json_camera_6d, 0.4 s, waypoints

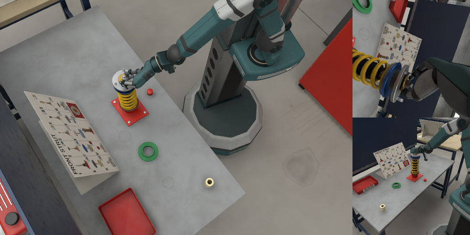R -208 -159 1223, -83 -11 54, -38 83 -41, 18, tips 15 23 125, 16 70 125, 6 43 75. Base. Camera 1372, 6 -39 -92
{"arm": {"position": [-0.208, -0.159, 1.223], "rotation": [0.402, 0.551, 0.732, -0.381, 0.827, -0.413], "gripper": 0.018, "thumb": [0.015, 0.023, 0.125], "index": [0.016, 0.070, 0.125], "middle": [0.006, 0.043, 0.075]}, "base": [0.000, 0.000, 0.000]}

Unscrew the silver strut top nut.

{"arm": {"position": [-0.208, -0.159, 1.223], "rotation": [0.402, 0.551, 0.732, -0.383, 0.827, -0.412], "gripper": 0.010, "thumb": [0.015, 0.029, 0.125], "index": [0.015, 0.065, 0.125], "middle": [0.006, 0.043, 0.075]}, "base": [0.000, 0.000, 0.000]}
